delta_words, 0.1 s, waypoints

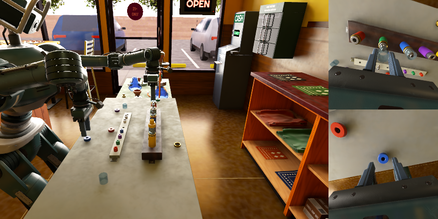R -344 455 799, 1 100 0, 3 0 -100, 44. L -50 348 969, 1 100 0, 3 0 -100, 27. Base. Camera 506, 1 40 92, 100 -2 0

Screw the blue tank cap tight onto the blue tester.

R down 20 tipaway 0 L down 25 close 6 B500500500
